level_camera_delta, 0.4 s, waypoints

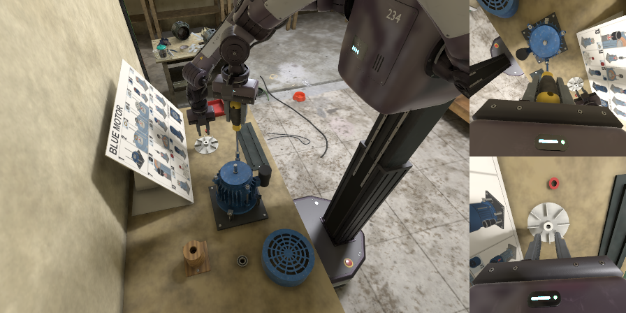R -158 736 794, 0 100 0, 97 0 23, 26. L -10 457 550, -1 100 -1, -96 -1 29, 33. Base. Camera 821, -2 75 66, 100 3 0

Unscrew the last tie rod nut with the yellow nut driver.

R500500500500500500500 L497502502500596500467 B500500500
